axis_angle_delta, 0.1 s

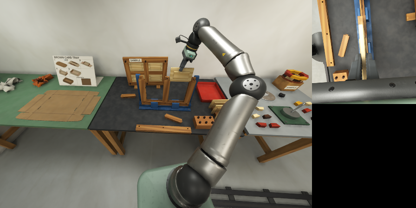R 599 -118 373, 5 27 -96, 98 -21 -1, 8. Base. Head -9 47. Camera 11 137 705, 67 -11 -73, -16 -99 0

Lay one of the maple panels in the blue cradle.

position: 0.0 0.0 -3.2; rotation: -0.96 0.09 0.27 0.1; gripper: 0.0
base: 0.0 0.0 0.0
